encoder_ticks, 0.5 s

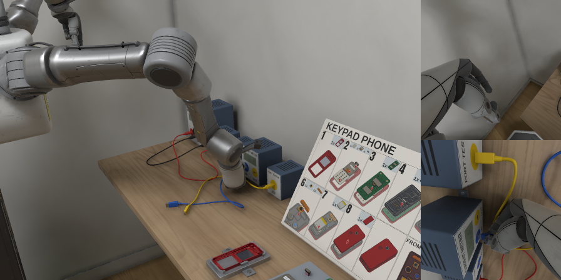R joints 82 68 -123 107 123 1 137, 631 -291 45, 54 81 -22, -9 -21 -97, 0, tips 18 47 133, 17 64 137, 7 49 68, -11 47 60. L joints 136 53 -86 135 -55 101 -9, 287 128 432, 5 -7 -100, -35 -93 4, 10, tips 17 -32 122, 18 -69 123, 7 -47 80, -11 -43 71. Torso joints 763. Base. Camera 4 -1395 670, 40 83 -38, 88 -46 -8
2979,2827,645,3260,3446,2057,3602,0,18,47,133,17,64,137,7,49,68,-11,47,60,3594,2649,1071,3589,1427,3202,1950,10,17,-32,122,18,-69,123,7,-47,80,-11,-43,71,763,0,0,2048

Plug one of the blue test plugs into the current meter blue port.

2972,2824,638,3270,3472,2103,3614,0,24,87,107,29,11,104,7,48,67,-11,47,60,3594,2648,1071,3588,1428,3202,1950,10,17,-32,123,18,-69,123,7,-47,80,-11,-43,71,763,0,0,2048
